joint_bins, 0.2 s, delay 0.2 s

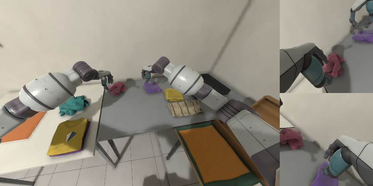R joints 80 40 -50 94 42 -61 29, 887 -184 955, 20 5 -98, 95 25 21, 29, tips 21 33 153, 30 82 155, 5 83 154. L joints 88 43 -62 101 46 -61 35, 838 125 968, 16 -6 -98, -92 35 -17, 50, tips 21 -23 153, 30 -93 154, 6 -93 154. Torso joints 451. Base. Head -10 42. Camera 213 -15 1414, 73 -13 -67, -17 -98 0

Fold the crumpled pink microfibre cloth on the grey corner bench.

128 128 128 128 128 128 128 63 128 128 128 128 128 128 128 128 128 126 121 125 121 112 120 150 106 128 128 128 128 128 128 128 128 128 128 128 128 128 128 128
